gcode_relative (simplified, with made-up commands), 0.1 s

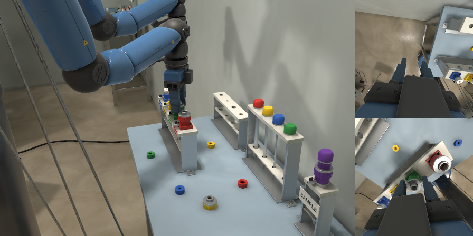R 412 53 169, 0 0 -100, -53 -85 0, 45. L 506 411 225, 0 -1 -100, -7 -100 1, 40. Base. Camera 192 -887 584, 20 88 -43, 97 -24 -4

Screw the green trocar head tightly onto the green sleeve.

T1 G91 G1 X0.0 Y0.9 Z0.0 A0.0 B0.1 C12.5 S31.8
